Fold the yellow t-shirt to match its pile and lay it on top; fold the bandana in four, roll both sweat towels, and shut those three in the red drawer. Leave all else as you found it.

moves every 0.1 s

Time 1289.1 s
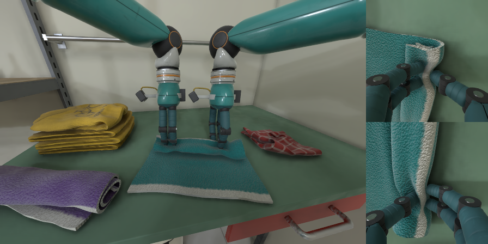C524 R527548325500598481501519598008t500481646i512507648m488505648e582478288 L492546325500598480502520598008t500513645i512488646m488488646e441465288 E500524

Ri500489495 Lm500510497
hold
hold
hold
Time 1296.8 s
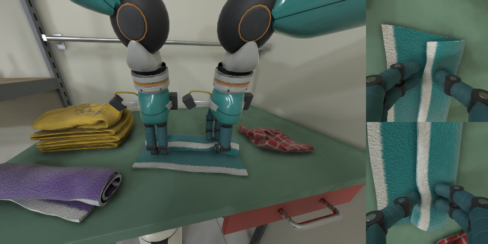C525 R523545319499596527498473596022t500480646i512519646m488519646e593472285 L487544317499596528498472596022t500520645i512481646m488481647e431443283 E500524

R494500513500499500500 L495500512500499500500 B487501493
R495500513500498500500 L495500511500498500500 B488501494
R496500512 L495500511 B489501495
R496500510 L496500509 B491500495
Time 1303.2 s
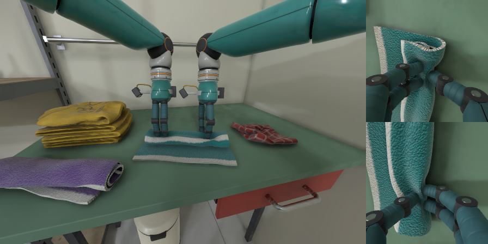C524 R520548336500598478500522598005t500480646i512503647m488502646e564480290 L485546334500597476500524597005t500510645i512488646m488488646e447470288 E500524

R501498495511500499500 L499501499513500500500
R501497494513500500500e531489497 L500500498514499500500
R501498494513500500500 L500500498514499499500
R501496494513500500500 L500498497514500499500e482476496
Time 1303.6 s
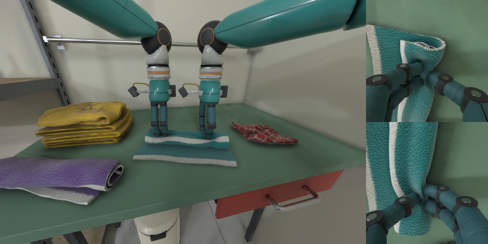C524 R520546334500600497500503600004t500481646i512503647m488502646e576476289 L485545334500600496500504600004t500510645i512489646m488489646e437461287 E500524

R501496494513500500500 L499496496514500500500
R500495494513500500500 L499495495514500500500
R500494494513500500500 L500494494514500499500
R500494492513500500500 L500495492514500499500
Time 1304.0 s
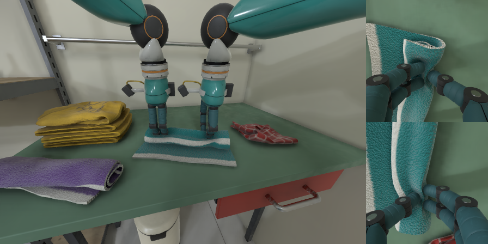C525 R520543332500598517500483598004t500482646i512503647m488502646e584473288 L485542332500599517500483599003t500510645i512489645m488489646e432450285 E500524

R500495491513500500500 L500496490513500500500
R500497490513500500500 L500497490513500500500e501479494
R500498491513500500500e509495496 L500498490513500500500e503481494
R500499490513500500500i500489495e507496497 L500499489513500500500e503486495
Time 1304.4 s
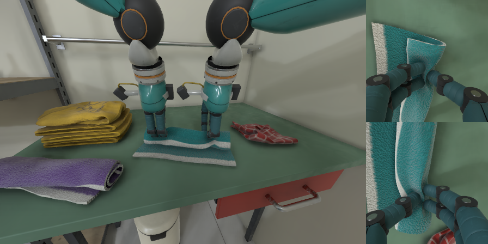C525 R520541328500593537500463593003t500482645i512503647m488502646e589470286 L485541328499593537500463593003t500510645i512490645m488490646e432442282 E500524

R500499490513500500500e506499497 L499499490513500499500e502491497
R500502489513500500500e505504499 L499502489512500499500m500507498
R499501490513500500500t500511496e503505499 L500501490513500500500
R499502490513500500500e501506499 L500502490513499500500
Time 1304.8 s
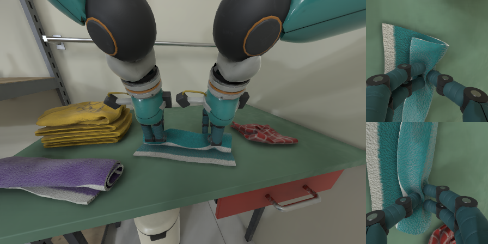C525 R520541324500584555500445584003t500483645i512503647m488502646e591471285 L485540324500584555500445584002t500510645i512490645m488491646e432440282 E500524

R500502490512500500500 L500502490512499500500t500491496
R500503490509500500500 L500503490509500500500
R499504490 L499503490505500500500
R499504491 L499504491
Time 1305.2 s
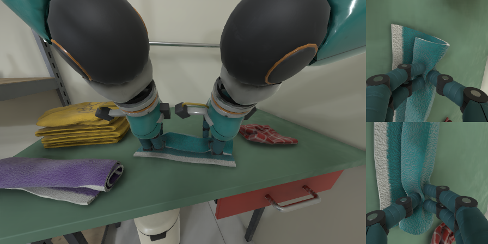C525 R520542320500577563500437577002t500483645i512503647m488502646e591474285 L485541320500577564500436577002t500510645i512490645m488491646e433443283 E500524

R500505491 L500505491499500500500
R500506491500500500500 L500505491
R500506491 L500505491501500500500
R500506492501500500500 L500505491
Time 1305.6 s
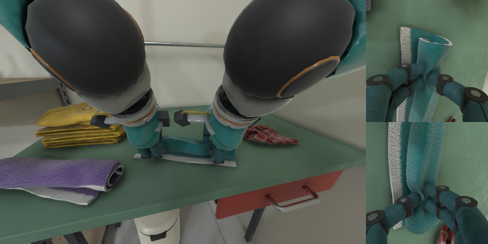C525 R520544316500577564500436577002t500483645i512503647m488502646e591476285 L485543316500577564500436577002t500510645i512490645m488491646e434445283 E500524

R500506492 L499506491
R500506491 L499506491
R500506492 L500505493
R500504495 L500503496
